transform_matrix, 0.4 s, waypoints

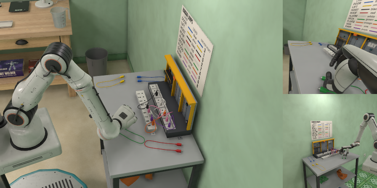R 529 -16 849, 14 47 -87, 86 37 34, 10, tips 25 44 154, 25 90 156, 9 61 105, -14 57 94, -30 55 85. Base. Camera 66 -1074 2033, 37 66 -65, 89 -45 4
matrix: -0.487 0.862 0.142 0.529 0.798 0.374 0.472 -0.016 0.354 0.343 -0.870 0.849; gripper: 0.010; thumb: 0.025 0.044 0.154; index: 0.025 0.090 0.156; middle: 0.009 0.061 0.105; ring: -0.014 0.057 0.094; little: -0.030 0.055 0.085
base: 0.000 0.000 0.000

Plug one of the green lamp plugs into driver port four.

matrix: -0.474 0.838 -0.271 0.499 0.730 0.546 0.411 -0.066 0.492 -0.003 -0.871 0.842; thumb: 0.024 0.044 0.154; index: 0.025 0.089 0.156; ring: -0.014 0.058 0.093
